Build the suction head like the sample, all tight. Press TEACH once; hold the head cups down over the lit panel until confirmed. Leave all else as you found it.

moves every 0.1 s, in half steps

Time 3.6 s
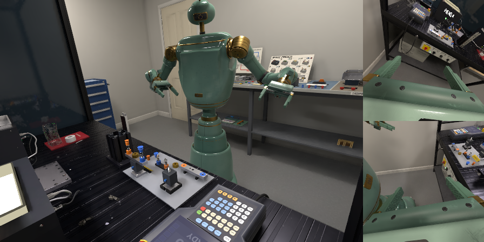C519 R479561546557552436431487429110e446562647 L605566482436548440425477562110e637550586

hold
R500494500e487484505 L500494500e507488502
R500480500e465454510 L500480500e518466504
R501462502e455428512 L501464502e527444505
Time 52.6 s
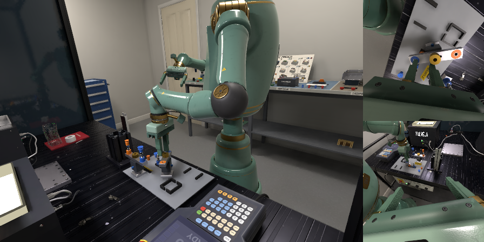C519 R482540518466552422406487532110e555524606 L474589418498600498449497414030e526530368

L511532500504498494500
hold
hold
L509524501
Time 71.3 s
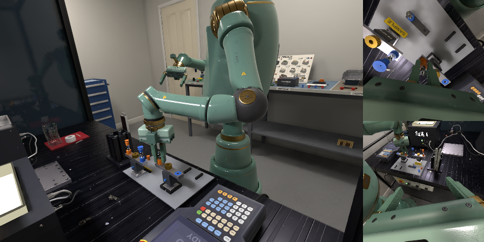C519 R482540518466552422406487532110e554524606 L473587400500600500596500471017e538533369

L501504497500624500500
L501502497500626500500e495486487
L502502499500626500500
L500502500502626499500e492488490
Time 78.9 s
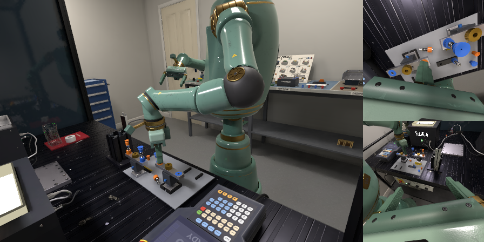C519 R481540517466552422406488532110e554524606 L473588400500600500492500600000e531520358

L500500500500618500500e496490495
L500498500500618500500
L500498500500610500500
L500500500502570499500e499496496
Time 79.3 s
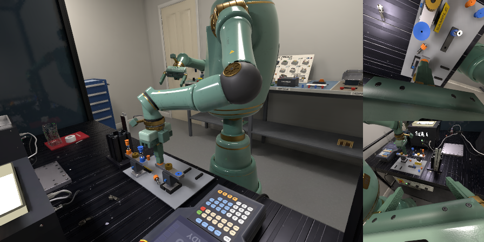C519 R481540517466552422406487532110e554524606 L473588399500600499568500573000e529517357

L500500500502528499500
hold
hold
L501500502500498500530
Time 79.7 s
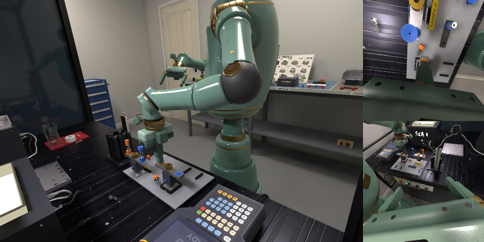C519 R481540517466552422406487532110e554524606 L473588399500600500577500564000e529517357

hold
hold
hold
L502500499500492500500
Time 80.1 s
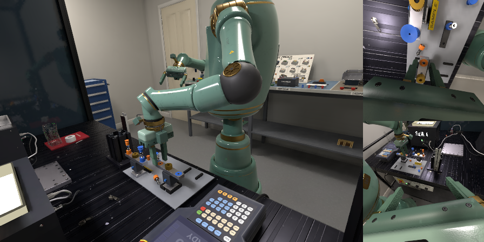C519 R481540517466552422406487532110e554524606 L473588400500600500576499565030e529518357

L502500499500450500500
L500498500498406501500e506508504
L500498500498382501500
L500500500500376500500e509512507
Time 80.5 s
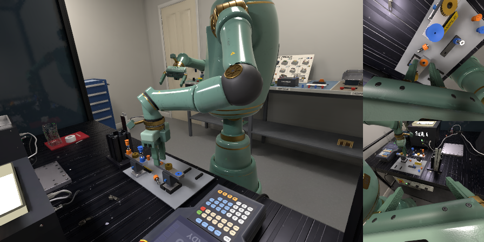C519 R481540517466552422406487532110e554524606 L473588400500600500541500591030e530519358

L500500500500376500500
L500500500498376501500e509514507
L502500499498376501500
L502500499500374500500e509514507
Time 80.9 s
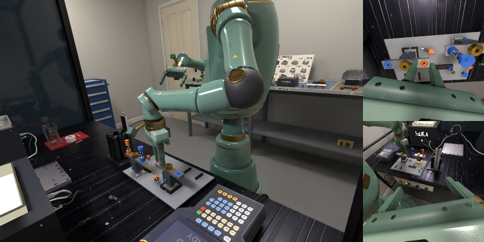C519 R481540517466552422406488532110e554524606 L473588400500600500454500589030e532521359

L500500500500376500500
L500500500500376500500e508516510
L500498500498376501500
L503500501497376499500e508514510
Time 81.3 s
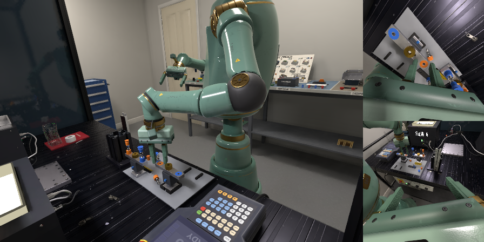C519 R481540517466552422406488532110e554524606 L473588399500600501402500520030e534524361

L500500500500376500500
L500500500500376500500e508516512
L500500500500376500500
L500498500500376500500e507516513
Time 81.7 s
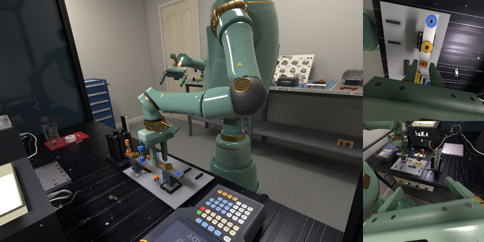C519 R481540517466552422406488532110e554524606 L473588399500600500431500428030e535527363

L500498500500376500500
L502500499500376500500e507516513
L503500501500376500500
L503500501499376498500e508518516
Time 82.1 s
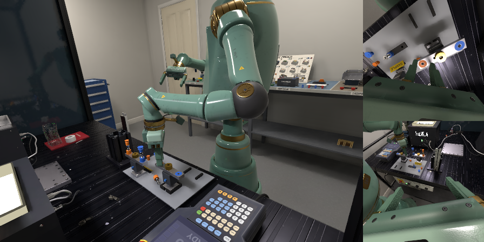C519 R481540517466552422406488532110e554524606 L473588399500600500513500401030e537530365

L500500500499376498500
L500500500498376501500e508518516
L500500500498376501500
L503500501500384500470e508516516
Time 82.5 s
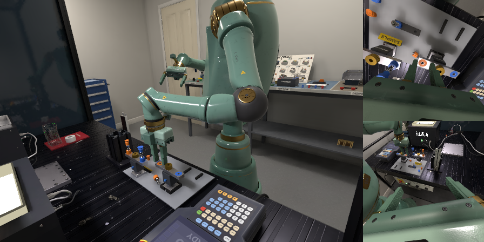C519 R481540517466552422406488532110e554524606 L473588399500600500586500448030e538533368

L500498500500424500500
hold
hold
L500500500500508500500
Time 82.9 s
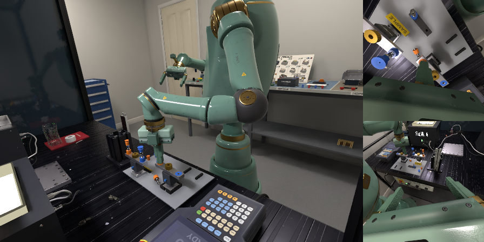C519 R481540517466552422406487532110e554524606 L473588399500600500598500479000e539534370

L500500500500550500500
L500500500500596500500e496488489
L500500500500620500500
L500500500500624500500e493486487
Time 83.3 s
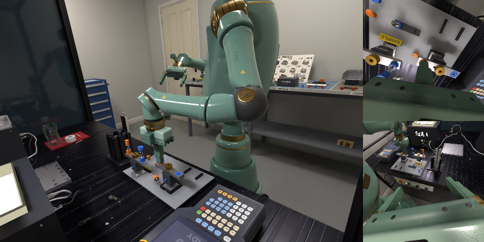C519 R481540517466552422406487532110e554524606 L473588400500600500572500430000e538532368

L500500500502624499500
L500498500502624499500e493486486
L502498499500624500500
L500500500500624500500e494488489
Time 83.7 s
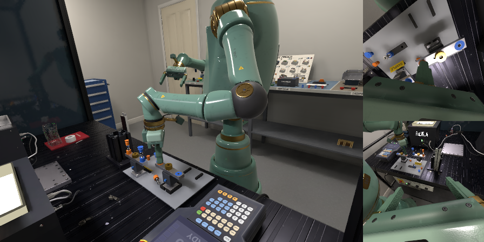C519 R481540517466552422406488532110e554524606 L473588399500600500502500400000e536529365

L500500500500624500500
L500500500502624499500e492486490
L500498500500624500500
L500498500500624500500e492488490
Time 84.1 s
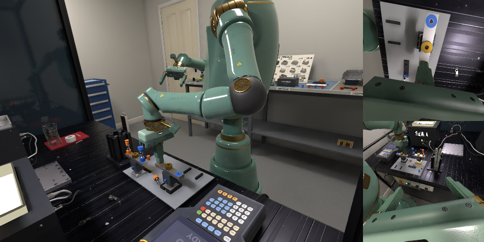C519 R481540517466552422406487532110e554524606 L473588400500600500416500445000e535526362

L500498500500624500500
L500500500502624499500e495488491
L500500500502626499500
L502500499500624500500e495488493
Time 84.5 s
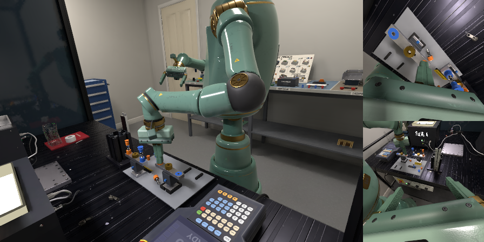C519 R481540517466552422406487532110e554524606 L473588400500600500402500520000e533523360

L502500499500624500500
L500498500500624500500e494490494
L498498501500624500500
L500500500502624499500
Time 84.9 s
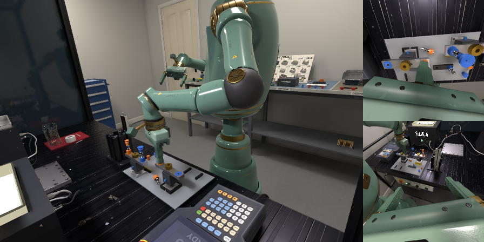C519 R481540517466552422406488532110e554524606 L473588400500600500455500589000e531521359

L499500498502624499500e495488493
L500500500502624499500
L500498500501624502500
L500498500501616502530e496490495
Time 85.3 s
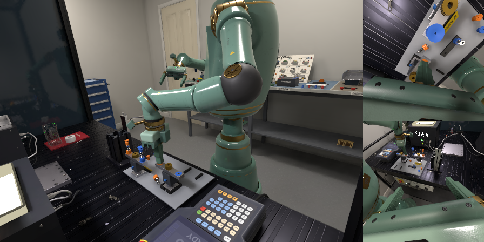C519 R481540517466552422406487532110e554524606 L473588400500600500551500586000e530518357

L502500499500576500500
hold
hold
L500498500500492500500
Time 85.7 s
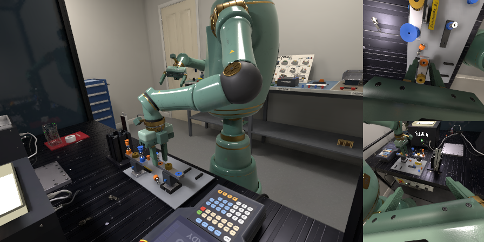C519 R481540517466552422406488532110e554524606 L473588399500600500577500564030e530517357

L500498500500450500500
L500498500500404500500e506510504
L501500502500380500500
L500500500500376500500
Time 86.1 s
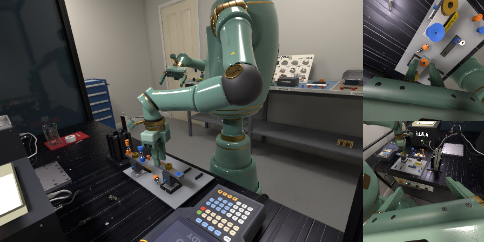C519 R481540517466552422406488532110e554524606 L473588399500600500541500591030e530519358

L500500500500376500500e509512507
L500500500500376500500
L502500499498376501500e510516509
L500500500498376501500
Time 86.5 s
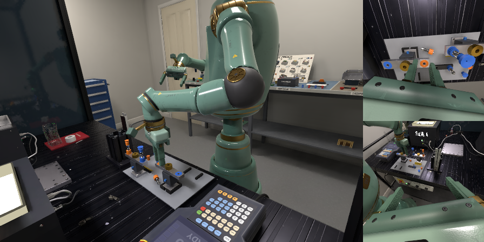C519 R481540517466552422406487532110e554524606 L473588399500600500445500583030e532521359

L501500502500376500500e507514508
L500498500500376500500
L502498499500376500500e508514510
L502500499499376498500
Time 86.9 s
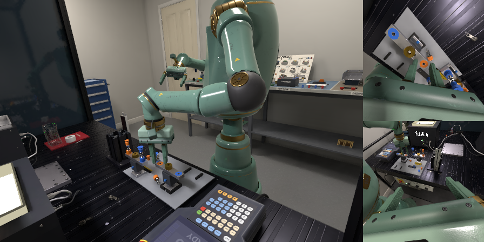C519 R481540517466552422406488532110e554524606 L473588399500600501400500509030e534524361

L500500500499376498500e507518513
L500500500498376501500
L500500500498376501500e508516512
L500500500500376500500
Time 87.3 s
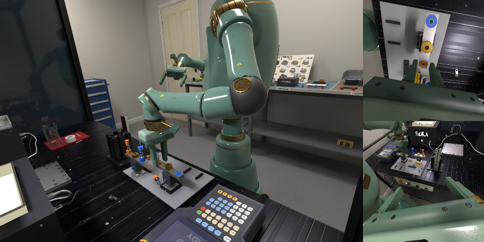C519 R481540517466552422406488532110e554524606 L473588399500600500431500428030e535527363

L501500502500374500500e507516513
L502500499500376500500
L502500499500376500500e509516514
L500498500500376500500
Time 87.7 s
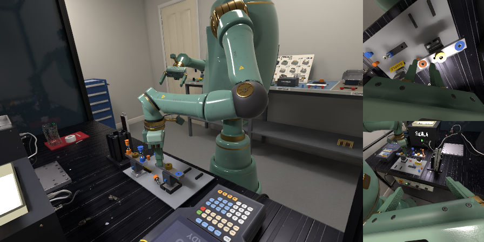C519 R481540517466552422406488532110e554524606 L473588399500600500513500401030e537530365

L501500502499376498500e506518517
L500500500500376500500
L500500500498376501500e509518518
L502500499498384501470
